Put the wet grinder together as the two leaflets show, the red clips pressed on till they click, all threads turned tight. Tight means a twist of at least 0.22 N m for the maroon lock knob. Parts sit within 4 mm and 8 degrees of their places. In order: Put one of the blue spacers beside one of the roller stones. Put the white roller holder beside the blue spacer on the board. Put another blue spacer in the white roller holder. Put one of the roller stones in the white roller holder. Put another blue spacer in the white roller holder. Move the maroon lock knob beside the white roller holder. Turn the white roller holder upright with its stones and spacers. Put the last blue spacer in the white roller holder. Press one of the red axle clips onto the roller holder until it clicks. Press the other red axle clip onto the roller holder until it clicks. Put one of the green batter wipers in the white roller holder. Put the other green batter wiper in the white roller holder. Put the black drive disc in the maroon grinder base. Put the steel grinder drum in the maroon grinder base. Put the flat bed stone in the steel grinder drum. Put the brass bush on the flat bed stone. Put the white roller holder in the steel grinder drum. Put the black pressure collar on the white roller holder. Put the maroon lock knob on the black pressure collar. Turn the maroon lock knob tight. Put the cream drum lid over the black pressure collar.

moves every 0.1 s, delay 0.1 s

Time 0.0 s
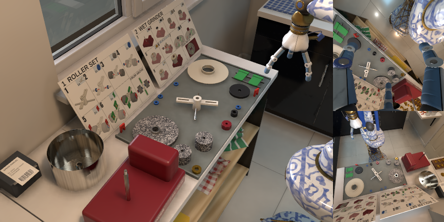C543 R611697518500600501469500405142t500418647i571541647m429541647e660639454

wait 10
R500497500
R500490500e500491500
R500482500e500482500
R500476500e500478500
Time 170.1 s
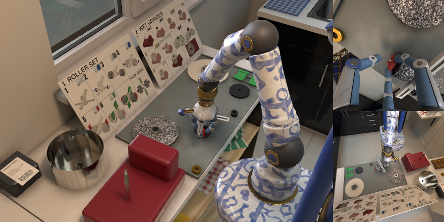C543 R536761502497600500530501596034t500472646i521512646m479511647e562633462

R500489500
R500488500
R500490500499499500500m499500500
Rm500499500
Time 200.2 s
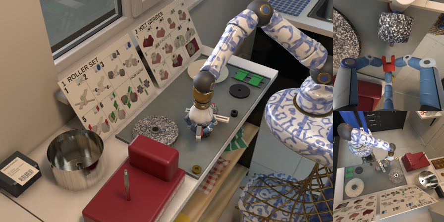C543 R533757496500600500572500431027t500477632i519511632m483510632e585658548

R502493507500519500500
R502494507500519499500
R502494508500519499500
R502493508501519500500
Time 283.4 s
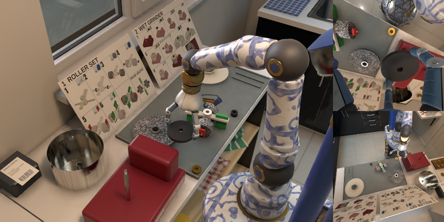C543 R518724471496600495437494422139t500389626i553531647m448530647e567623421

B500524500
B500520500
B500516500
B500511500
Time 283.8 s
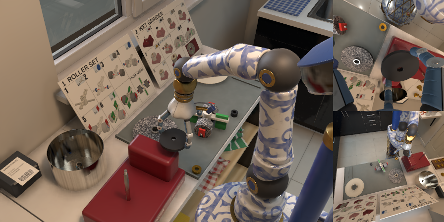C543 R512724462496600495437494422139t500389626i553531647m448530647e561623412

B500506500
hold
hold
R500499500
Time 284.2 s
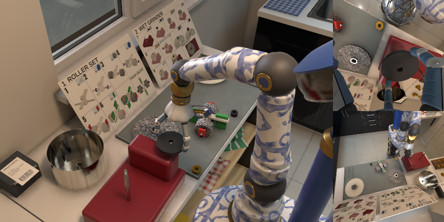C543 R510724460496600495437494423139t500389626i553531647m448530647e560623409

R497495497500504500500
R493490493500508500500
R488482489500514500500
R483477485500520500500
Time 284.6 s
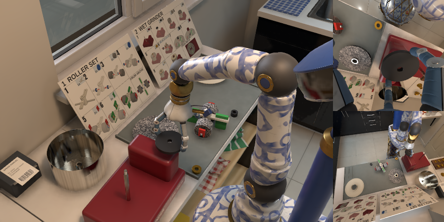C543 R509722458496600496433494426139t500389626i553531647m448530647e560623408

R480475481500524500500
R479477479499526500500
R478480480499526500500
R478485480499526500500
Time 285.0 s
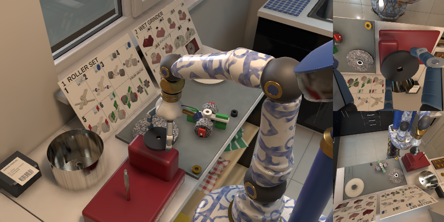C543 R501712451495600498412494452139t500389626i553531647m448530647e562623403

R478490480499526501500
R478493479499527501500
R479495479499527500500
R479497480500526500500
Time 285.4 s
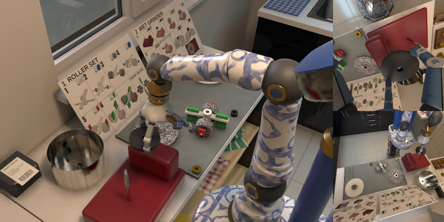C543 R490707441494600500400494495139t500389626i553531647m448530647e561623402

R479500480500526500500
R479501480499526501500
R480502481499524501500
R483504484500521500500
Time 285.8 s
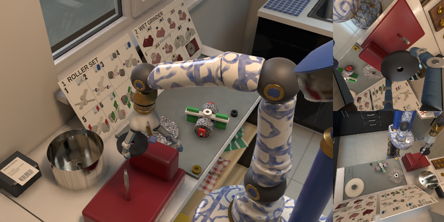C543 R482707433494600502404494529139t500389626i553531647m448530647e558623404

R488508488500514500500
R494510494500507501500
R499509498
R500505500
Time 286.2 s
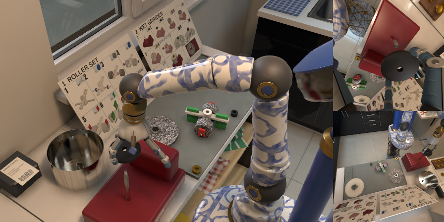C543 R477711428494600503413493549139t500389626i553531647m448530647e554624406

R500501501500500500500
R500500500
hold
hold
hold
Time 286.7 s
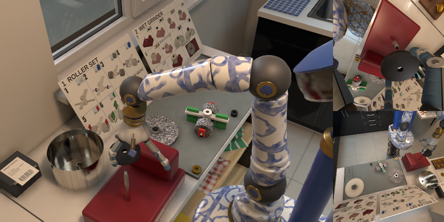C543 R477712428494600503413493549139t500389626i553531647m448530647e554624406

R501502495
R501505488
R502508479501500501500
R502510475
R502514481
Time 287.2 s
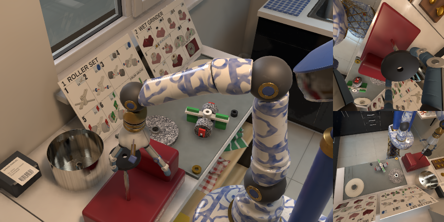C543 R477715422494600504413492549139t500389626i553531647m448530647e555624404

R501517491
R500519497
R500518499
R500517500500500501500
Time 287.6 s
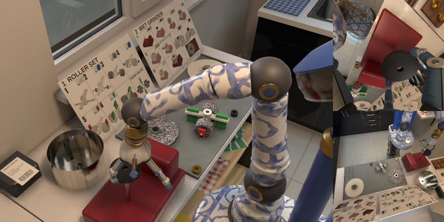C543 R477721418494600504413492549139t500389626i553531647m448530647e554624405

R501517500501500502500
R501516500502500503500
R501515499502500504500
R501515499501500504500
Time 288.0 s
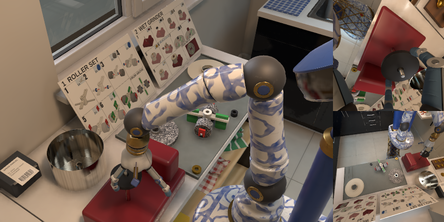C543 R477730418491599506414489549139t500389626i553531647m448531647e551624407

R501515500502500503500
R501516500502500503500
R501516499502500504500
R501515499502500504500
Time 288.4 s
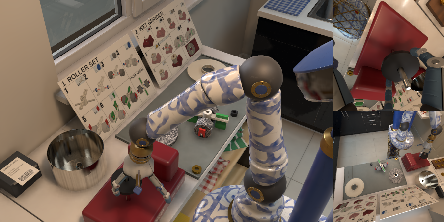C543 R477737418486599508414484549139t500389626i553531647m447531647e549625408

R501515499502500503500
R501518499501500502500
R501522500501500502500
R501527500e481507513
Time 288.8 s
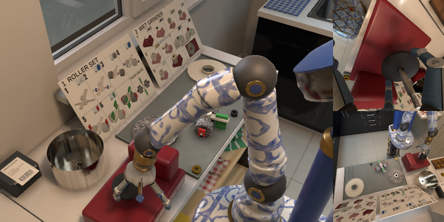C543 R477744418482598511415479548140t500389626i553532647m447531647e545626410

R501529499
R501524500
R501516500
R501508500
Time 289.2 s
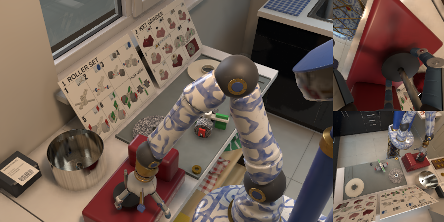C543 R477755418481598511415478548140t500389626i553532647m447531647e537629414

hold
hold
hold
R500500500
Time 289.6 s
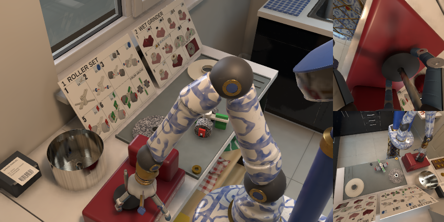C543 R477756418481598511415478548140t500389626i553532647m447532647e536630414

R501502500
R501503500
R501504500
R501504499
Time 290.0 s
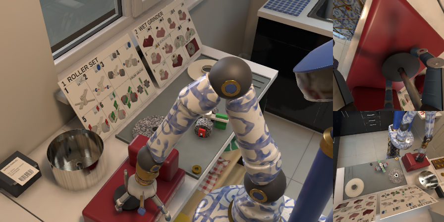C543 R477757418481598511415478548140t500389626i553532647m447532647e535630414

R501504499
R500504500
R500504500
R500499500i496494500m504495500
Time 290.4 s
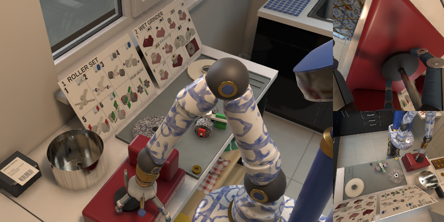C543 R478759418481598511415478548140t500389626i553532647m447532647e534630414

Ri494490500m507492500
Ri492489499m508491499
Ri490491499m510493499
Ri488495500m512495500
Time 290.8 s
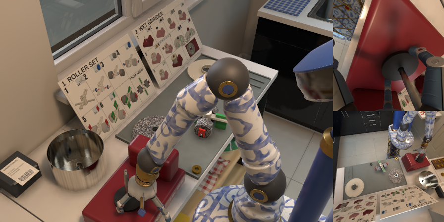C543 R477759418481598511415478548136t500389626i552526646m448527646e534630414

Ri487500501m513499501
Ri505504501m495505501
Ri509506500m492506500
Ri513507499m487507499
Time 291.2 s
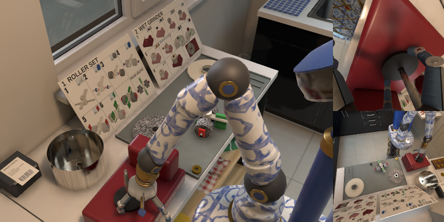C543 R478758418481598511415478548135t500389626i551525646m448527647e535630414

R500501500500500499500i512506499m489506499
R500500500i506506500m494505500
Ri503505500m497504500
Ri500504501m500502501
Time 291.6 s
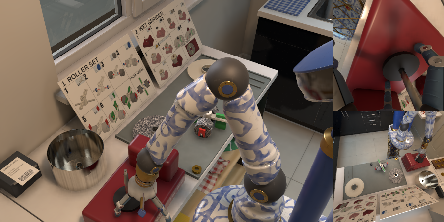C543 R478759418482598511415479548142t500389626i565533646m435535646e534631414

hold
hold
hold
R500493500m501501500
R500484500
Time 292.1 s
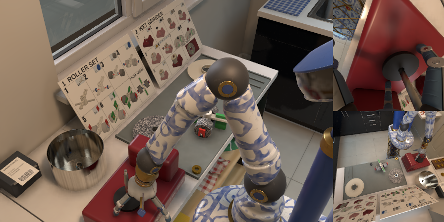C543 R478759418482598511415479548142t500389626i565537647m435537647e534630414

R500473500
R499463500
R499457500
R499454500
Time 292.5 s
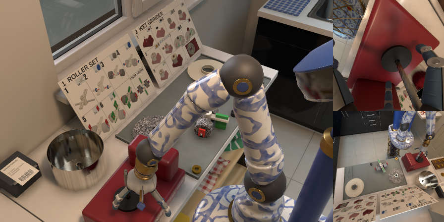C543 R477748418482598511415478548142t500389626i565537647m436537647e543627412

R500454501
R500455501
R499457500
R499462500
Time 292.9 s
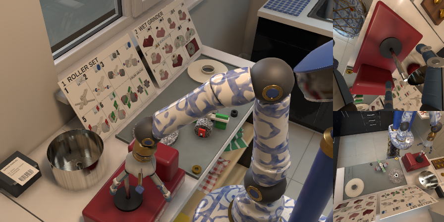C543 R478726418482598511415478548142t500389626i565537647m436538647e559623401

R499473501
R500483501
R500491501
R500495500
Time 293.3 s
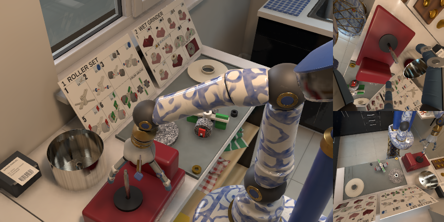C543 R478716418482598511415479548142t500389626i565537647m436538647e562623398

hold
hold
hold
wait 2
R494498506t500529521i506504500m493503500
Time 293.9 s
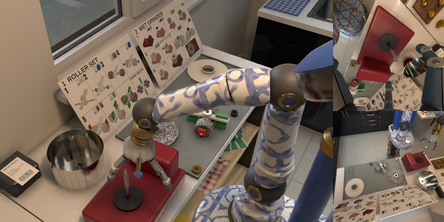C543 R478715418482598511415479548142t500389626i565537647m436538647e562623397

R487495512t500529521
R477492520500499500500t500524516
R469489527t500509504m499501500
R462489533
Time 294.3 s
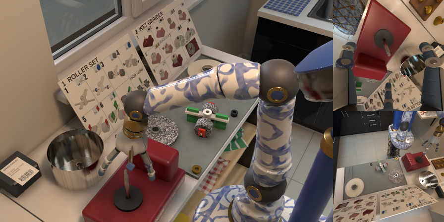C543 R470712424482598511415479547142t500417647i571541647m429541647e558623402

R459491535
R458494535
R459497536
R459503536501499500500
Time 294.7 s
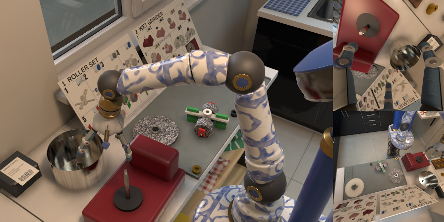C543 R451709441483598510414480548142t500418647i571541647m429541647e539630420

R459508535
R459516534
R462523532
R465531530
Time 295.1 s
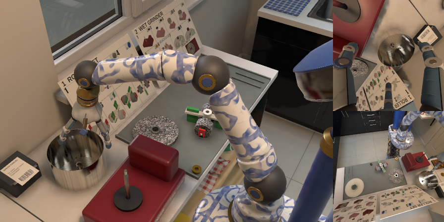C543 R434715455484598511414481547142t500418647i571541647m429541647e522642431

R468535527501499501500
R473536523
R479535518
R488528510
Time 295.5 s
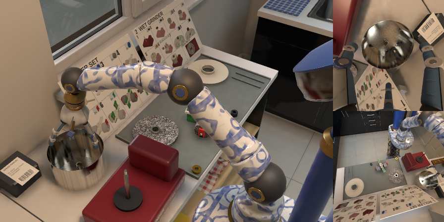C543 R422730466484598511413481546142t500418647i571541647m429541647e510657437

R495519504e496509506
R499510500e500504504
R500505500e501501502
hold
